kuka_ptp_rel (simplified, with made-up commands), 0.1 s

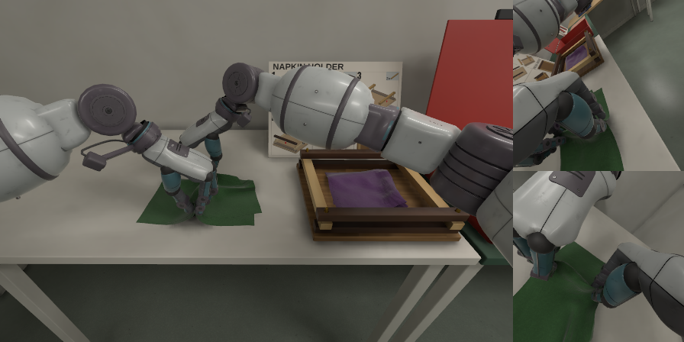R joints 120 20 -79 81 101 -65 -32, 792 136 54, 0 0 -100, 1 100 0, 0, tips 22 45 154, 30 63 155, 6 60 155. L joints 111 56 -70 113 101 -66 -32, 667 132 55, 5 0 -100, -10 99 0, 0, tips 22 -42 154, 29 -63 155, 6 -61 155. Torso joints 268. Base. Head 0 35. Camera 269 0 433, 81 0 -58, 0 -100 0

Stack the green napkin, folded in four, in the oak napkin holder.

R: PTP_REL {A1 0.05, A2 0.01, A3 0.05, A4 0.02, A5 0.02, A6 -0.07, A7 0.03}
L: SET_thumb({thumb_x 1.0, thumb_y -5.2, thumb_z -2.0})
L: SET_index({index_x 0.0, index_y 3.8, index_z -1.4})
L: SET_middle({middle_x 0.4, middle_y 1.9, middle_z -0.7})
